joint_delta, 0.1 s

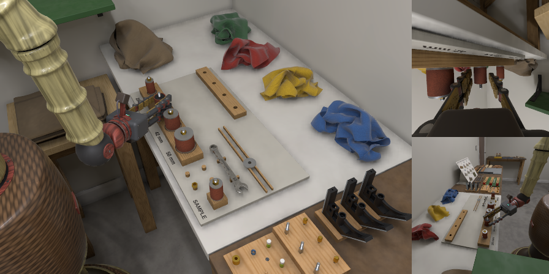R joints 8 -11 91 95 131 71 4, 500 139 66, 74 63 -26, -65 76 0, 44. Torso joints 246. Base. Camera 310 -681 705, 27 67 -69, 90 -43 -7

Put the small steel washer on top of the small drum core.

R511495500509490503498500
